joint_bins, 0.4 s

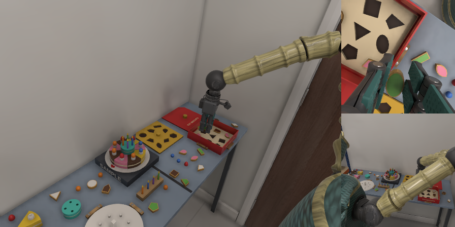R joints 156 49 11 118 -61 -59 14, 614 -409 117, -1 1 -100, -31 95 1, 26. Torso joints 509. Base. Camera 224 387 714, 51 -67 -53, -75 -65 10

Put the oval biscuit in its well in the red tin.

128 145 111 129 108 134 97 1 128 128 128 128
